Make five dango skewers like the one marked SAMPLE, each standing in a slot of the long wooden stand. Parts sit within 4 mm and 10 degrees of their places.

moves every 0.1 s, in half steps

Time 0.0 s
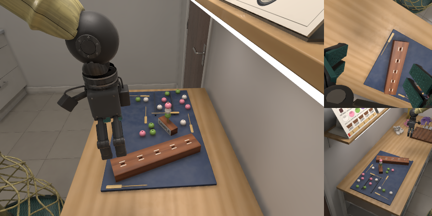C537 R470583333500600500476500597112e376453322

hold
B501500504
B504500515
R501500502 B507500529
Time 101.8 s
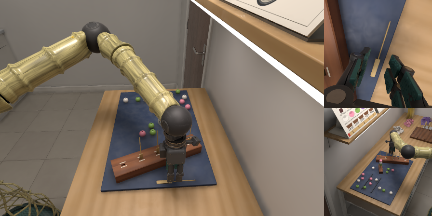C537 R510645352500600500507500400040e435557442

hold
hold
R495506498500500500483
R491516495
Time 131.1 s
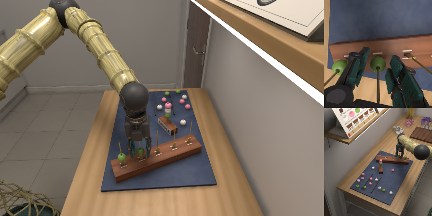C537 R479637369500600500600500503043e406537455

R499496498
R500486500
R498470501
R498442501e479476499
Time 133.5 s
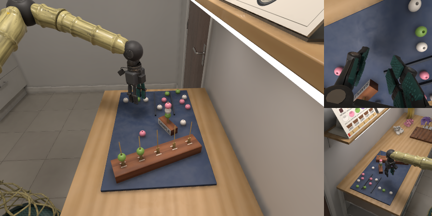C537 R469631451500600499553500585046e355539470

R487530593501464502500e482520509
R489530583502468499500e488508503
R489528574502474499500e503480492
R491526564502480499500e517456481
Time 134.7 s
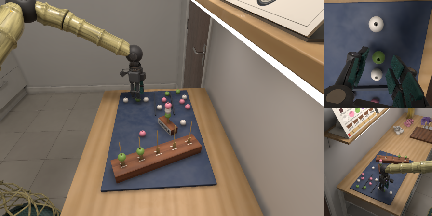C537 R465646481500600500524500597046e358534468

hold
hold
R498506501
R497516504
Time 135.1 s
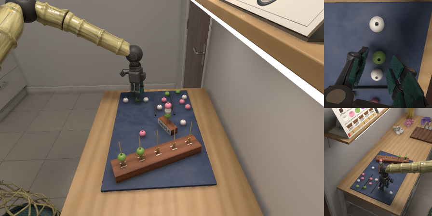C537 R465646481500600500523500597046e358534468

R497530504
R498536501501500502500
R499528498e507514505
R500514500
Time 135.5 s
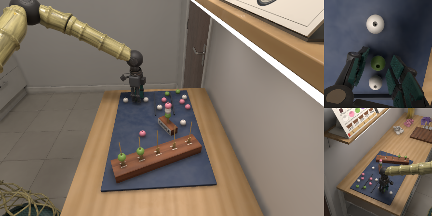C537 R464652481499600500523500597046e360537469

R498506501
hold
hold
R499500498500500500475
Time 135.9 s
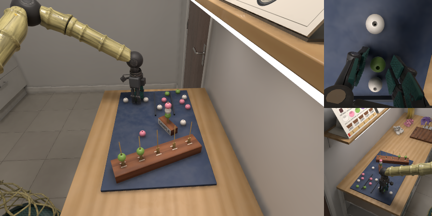C537 R464653481499600500523500597046e360538470

hold
R500498500
hold
hold
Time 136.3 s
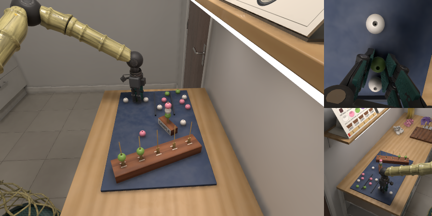C537 R465653481499600500523500597025e360538470

hold
R498500501500500500495
hold
hold
R499498498
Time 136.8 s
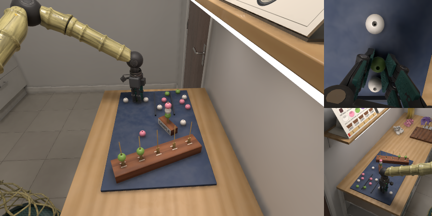C537 R464654481499600500523500597025e360538470

hold
R500496500
R502484499
R503470492
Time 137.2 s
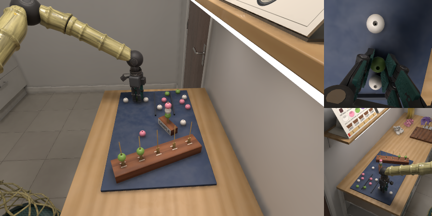C537 R465652481499600500523500597025e360537469

R507450468502504499500e494472487
R515436444500510500500
R521432423500516500500
R526438412500520500500e514458478
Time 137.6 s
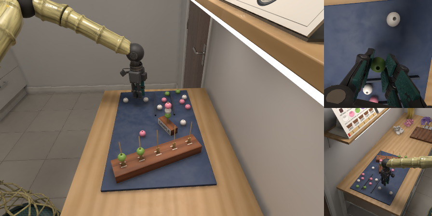C537 R468638468500600501532499595025e360529465

R528444406498524501500e517466481
R528446406498524501500e522470481
R529448404498524501500e525470479
R530450401498526501500e529470477
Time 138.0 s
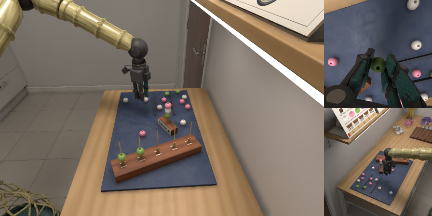C537 R475627447500600501549499587025e365521460

R529452399498526501500e532472478
R529454399497524499500e533474477
R529456399499524498500e535476476
R529458399500524500500e541478474
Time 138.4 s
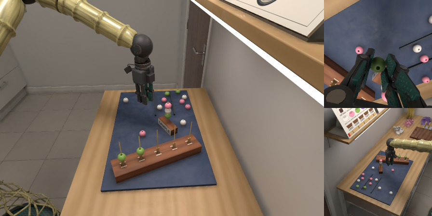C537 R481617425500600501564499577025e373515455

R529458399498524501500e545480474
R529460399498524501500e545482474
R531462398497526499500e548482470
R529464399499524498500e551484468
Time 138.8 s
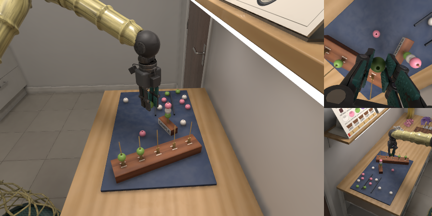C537 R487609406500600501576500565025e383510448

R528468402500522500500e550488471
R526472407498522501500
R523478420498518501500
R520484430499512498500
